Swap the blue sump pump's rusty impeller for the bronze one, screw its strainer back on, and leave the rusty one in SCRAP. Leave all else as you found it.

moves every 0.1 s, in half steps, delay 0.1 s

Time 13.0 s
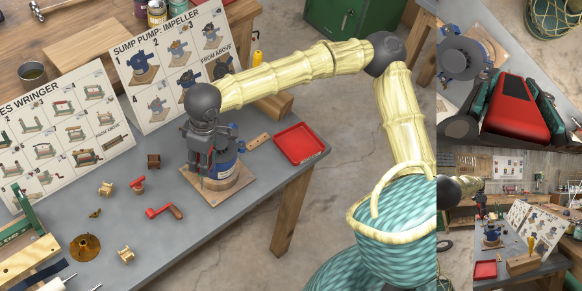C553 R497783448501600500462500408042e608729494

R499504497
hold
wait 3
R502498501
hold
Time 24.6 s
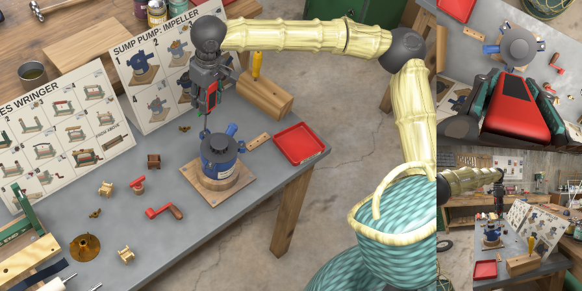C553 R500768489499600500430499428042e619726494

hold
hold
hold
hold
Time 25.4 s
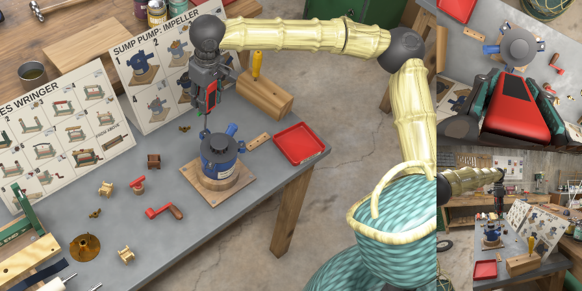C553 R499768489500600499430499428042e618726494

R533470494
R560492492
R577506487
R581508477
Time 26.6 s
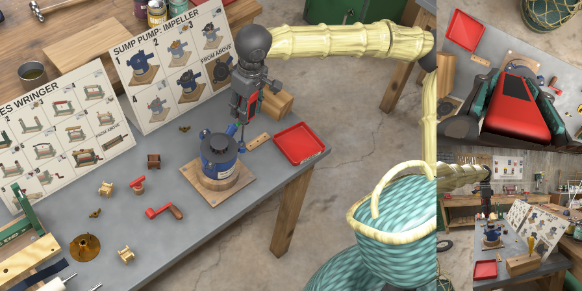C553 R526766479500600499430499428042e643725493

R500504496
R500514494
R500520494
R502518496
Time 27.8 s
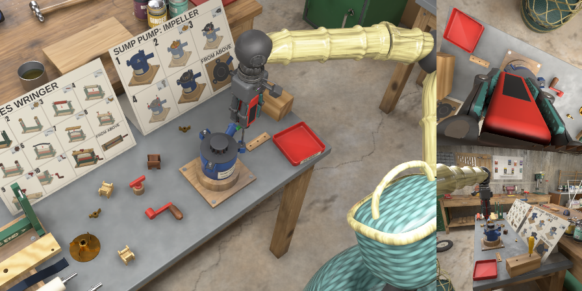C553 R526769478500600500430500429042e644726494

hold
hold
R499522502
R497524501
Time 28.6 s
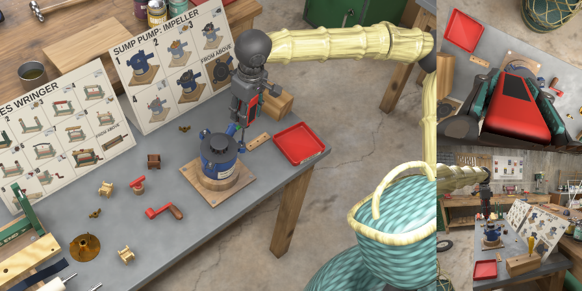C553 R526769478500600500430500429042e643726493

hold
hold
R497524501
hold
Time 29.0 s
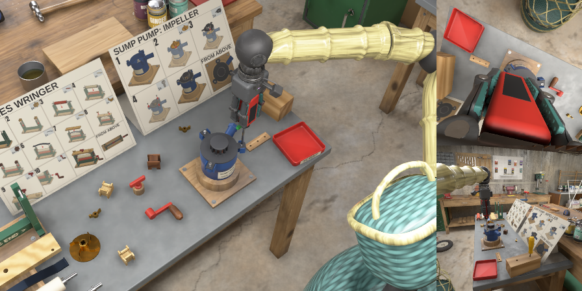C553 R526769478500600500430500429042e644726493

hold
hold
R499524502
hold
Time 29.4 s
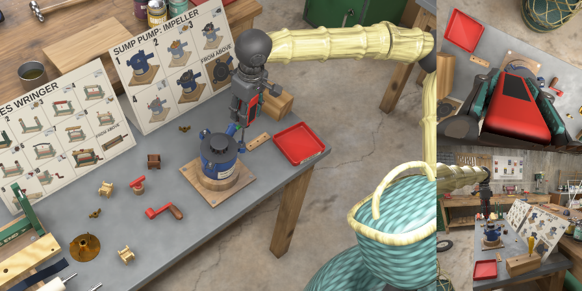C553 R526768478500600500430500429042e643726493

hold
hold
hold
hold
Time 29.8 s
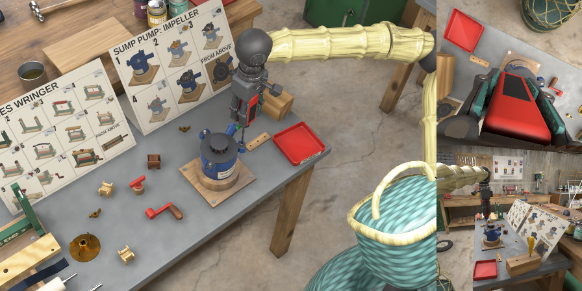C553 R526768478500600500430500429042e644726493

hold
hold
hold
R500506500
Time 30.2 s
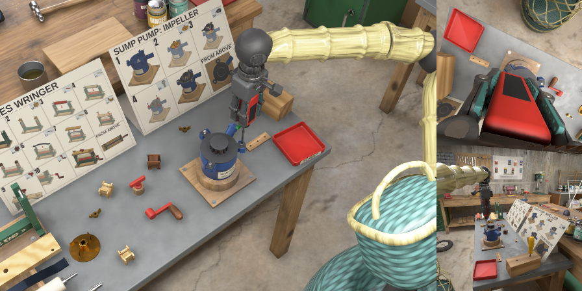C553 R526768478500600500430500429042e644726493

R500486500
R500468500
R501456503
R514476530
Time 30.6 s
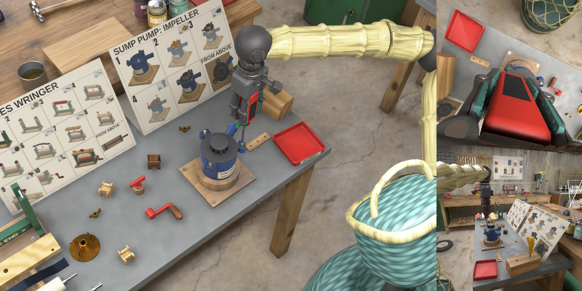C553 R526765478500600499430499428042e643725493

R526502563
R535520582
R537524587
R536526584
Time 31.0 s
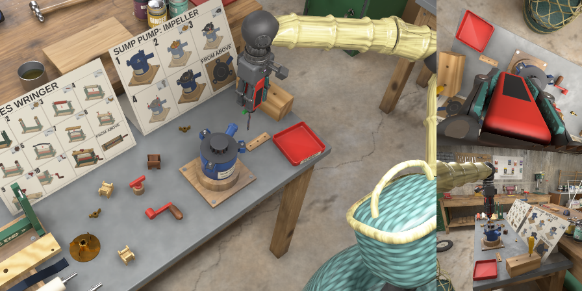C553 R531765490500600499430499428042e649727493

R537528583
R537530583e528534505
R536532584
R536532584
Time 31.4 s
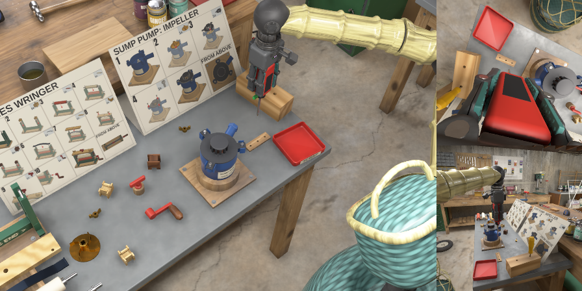C553 R539771509500600498430499428042e656734494

R536530584
R537530583
R535530582
R534528579
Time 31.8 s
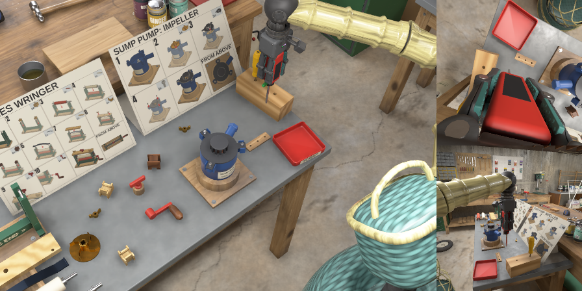C553 R548778527500600498430499428042e661739494

R530526573
R523518555
R514510534
R505502515
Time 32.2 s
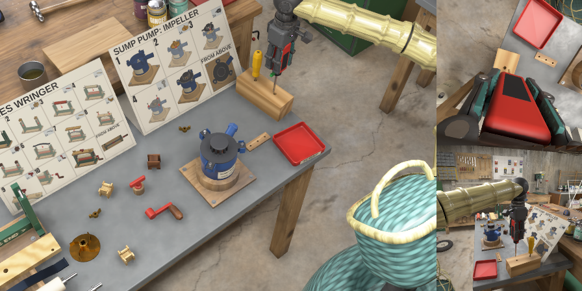C553 R555785543500600498430499429042e663743495

hold
hold
hold
hold
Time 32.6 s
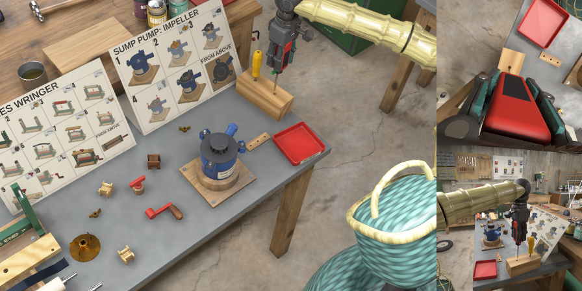C553 R555785545500600499430499428042e663743495

hold
hold
R499496497
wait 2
R502504496
R505512493
R504516495
R501514498
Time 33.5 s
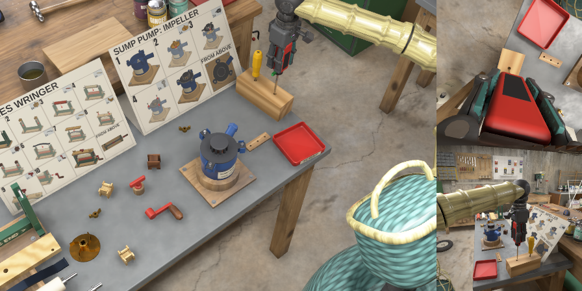C553 R556787544500600499430500428042e664743495

R499514497
R499516497
R499528497
R498540499e505526504
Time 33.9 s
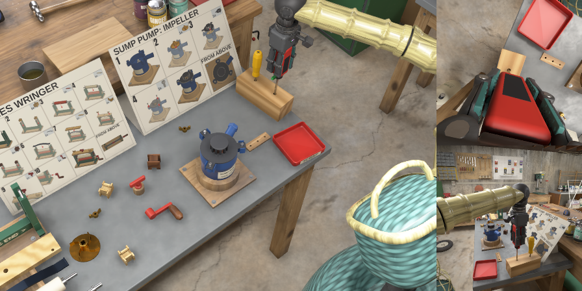C553 R556791544500600499430500428042e664745495

R498548499e505528504
R500548500
R501532498
R499516497
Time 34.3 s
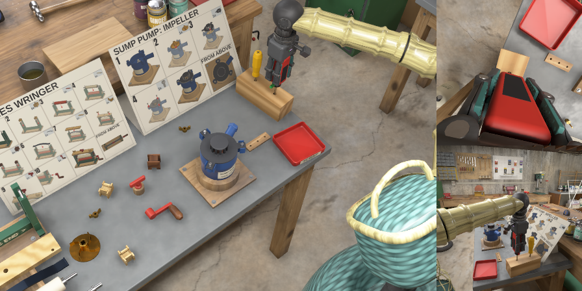C553 R556801544500600499430499428042e665750496

R499506497
hold
hold
R498498499500500500526
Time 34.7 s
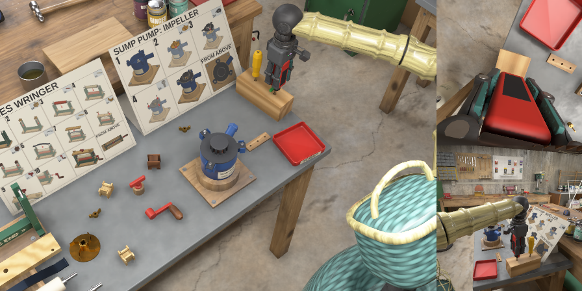C553 R556804544500600499430500428042e665751496

hold
hold
R501500498
R508492490
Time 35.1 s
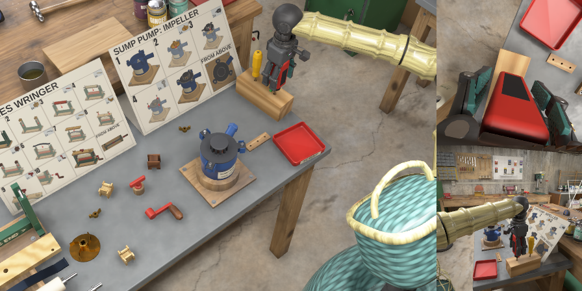C553 R556804544500600499430499428068e665751496

R523476475
R540458462
R549450451
R540454450
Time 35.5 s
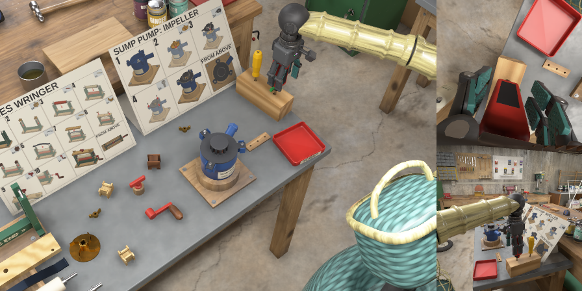C553 R561799540500600499430500429068e671749494

R519466454
R488478452498502499500
R457488443
R437492437498504499500e460490514
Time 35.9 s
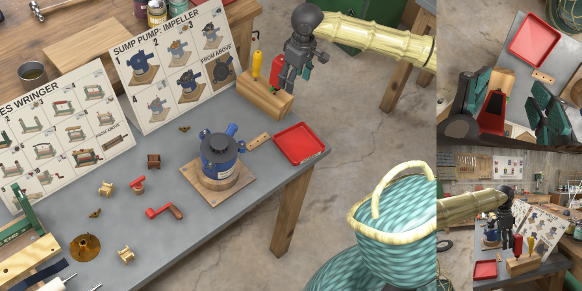C553 R565792529500600500430499429068e678747491

R429494431500506500500e450490516
R427496431500504500500
R428496429500504500500
R428494429500504500503
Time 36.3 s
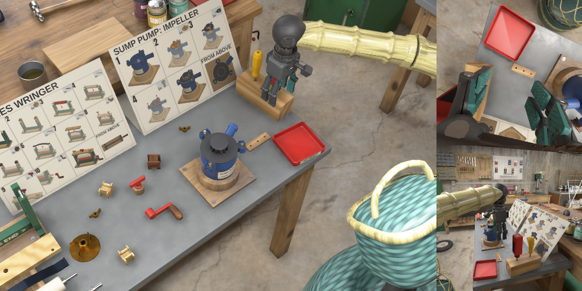C553 R551790515500600500427500431068e668743494

R427494431500504500500
R427494431499504502500e433486511
R428494429497504501500e433488509
R428494429498504499500e428484507
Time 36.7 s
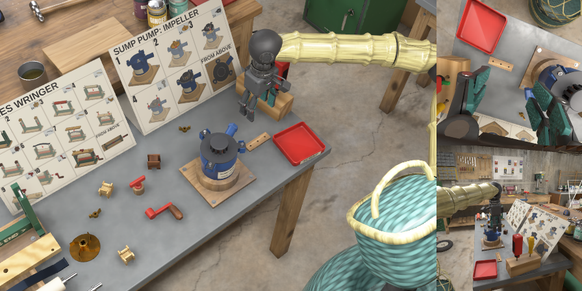C553 R534789500500600500425500434071e654739496

R427494431500506500500
R428496433
R434496436499504502500
R446496447499504502500
